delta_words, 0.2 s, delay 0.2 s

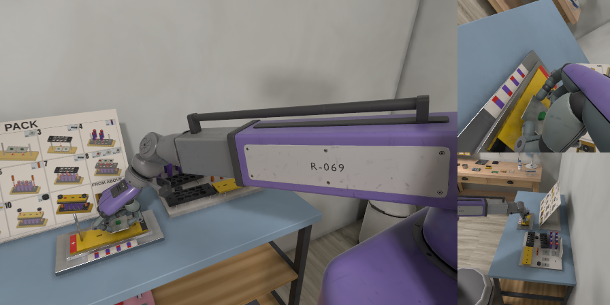R -269 460 540, -10 98 18, -85 1 -52, 16, tips 17 22 105, 17 73 105, 7 33 73, -8 29 66, -17 30 59. Base. Camera 1317, 0 42 91, 100 0 0

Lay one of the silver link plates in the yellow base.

R down 2 close 15t499503499i500497499m500500502r499500499l501501502 B500500500
